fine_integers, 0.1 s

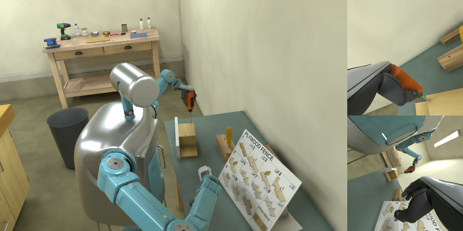R 355 29 183, 25 53 -81, -36 83 43, 40, tips 15 20 125, 21 74 125, 4 75 125. L 207 668 242, 6 -1 -100, -85 -53 -5, 32, tips 28 -23 124, 15 -71 125, 3 -68 124. Base. Camera 408 -983 1055, -16 87 -47, 99 14 -8
35491,2904,18346,-4073,26747,7208,3981,1530,1965,12454,2091,7434,12517,394,7457,12505,20721,66759,24160,-27297,15166,-965,3177,2752,-2286,12381,1534,-7149,12452,326,-6779,12360,0,0,0

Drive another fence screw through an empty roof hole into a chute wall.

35562,3140,18303,-4077,26768,7176,3988,1501,1994,12413,2120,7452,12478,397,7394,12509,20574,66898,22458,-27273,15448,-770,1700,2168,-6781,10278,1973,-3993,11263,480,-5567,11917,2,-2,0
